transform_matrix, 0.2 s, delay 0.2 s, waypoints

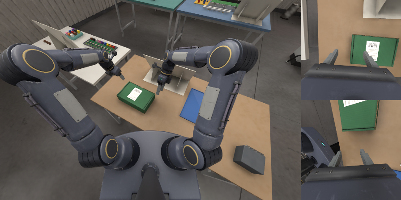R 430 -62 215, -40 23 -88, 77 -44 -47, 60. L 566 240 213, 25 -15 -96, -50 -87 0, 80. Base. Head 0 60. Camera 40 1 774, 50 0 -87, 0 -100 0
right matrix: 0.500 0.766 -0.405 0.430 0.866 -0.442 0.234 -0.062 0.000 -0.468 -0.884 0.215; gripper: 0.060
left matrix: 0.828 -0.501 0.252 0.566 -0.479 -0.866 -0.145 0.240 0.291 -0.001 -0.957 0.213; gripper: 0.080
base: 0.000 0.000 0.000
head: 0.001 1.050

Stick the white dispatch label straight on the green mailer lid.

done
